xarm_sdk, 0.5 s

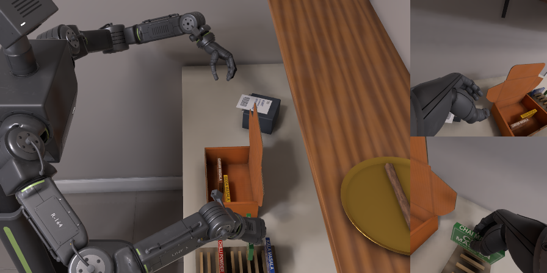R 610 -219 143, -1 35 -94, 100 4 0, 7, tips 13 28 104, 20 49 105, 5 48 106, -8 34 49, -18 34 44. L 546 282 268, -1 -72 -69, -100 -4 5, 26, tips 13 -20 105, 18 -59 105, 3 -58 105, -10 -59 102, -23 -61 92. Base. Camera 499 -945 1230, -1 71 -71, 100 0 -1
right.set_servo_cartesian([609.8, -218.8, 143.4, 180.0, -20.7, 92.2])
right.set_gripper_position(78)
right.move_thumb(12.6, 28.4, 104.5)
right.move_index(20.0, 48.7, 105.2)
right.move_middle(4.7, 48.2, 106.2)
right.move_ring(-7.9, 33.5, 48.8)
right.move_little(-17.8, 33.7, 43.8)
left.set_servo_cartesian([546.2, 282.1, 267.8, 175.8, -45.9, -84.8])
left.set_gripper_position(273)
left.move_thumb(12.7, -20.0, 104.5)
left.move_index(17.6, -58.7, 105.4)
left.move_middle(3.5, -58.3, 105.3)
left.move_ring(-10.5, -59.3, 102.3)
left.move_little(-23.1, -60.8, 91.5)
base.move(0.0, 0.0, 0.0)

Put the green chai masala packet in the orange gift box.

right.set_servo_cartesian([582.9, -91.9, 150.5, 180.2, -20.8, 92.3])
right.set_gripper_position(0)
right.move_thumb(13.7, 41.5, 99.7)
right.move_index(19.5, 44.1, 103.8)
right.move_middle(4.4, 40.7, 103.0)
right.move_ring(-8.9, 34.5, 47.8)
right.move_little(-17.6, 33.9, 43.5)
left.set_servo_cartesian([546.4, 282.6, 267.7, 175.8, -46.0, -84.8])
left.set_gripper_position(274)
left.move_thumb(12.8, -20.1, 104.6)
left.move_index(17.6, -58.7, 105.0)
left.move_middle(3.4, -57.8, 105.3)
left.move_ring(-10.5, -58.6, 102.3)
left.move_little(-23.5, -60.6, 91.5)
base.move(0.2, -0.1, 0.0)
